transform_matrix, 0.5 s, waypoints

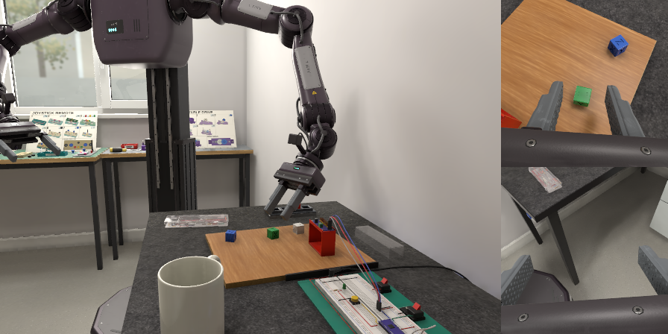R 357 -149 918, 13 83 -53, 99 -17 -1, 110. L 349 528 813, 60 -40 -70, -56 -83 0, 44. Base. Camera 1081 678 1052, -94 -28 -18, -28 96 0
right matrix: 0.101 0.986 0.135 0.357 0.525 -0.168 0.835 -0.149 0.845 -0.013 -0.534 0.918; gripper: 0.110
left matrix: 0.577 -0.558 0.597 0.349 -0.389 -0.830 -0.400 0.528 0.718 -0.002 -0.696 0.813; gripper: 0.044
base: 0.000 0.000 0.000

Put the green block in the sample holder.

right matrix: 0.100 0.986 0.135 0.357 0.524 -0.167 0.835 -0.149 0.846 -0.012 -0.533 0.919
left matrix: 0.567 -0.581 0.584 0.353 -0.404 -0.814 -0.417 0.527 0.717 0.001 -0.697 0.813
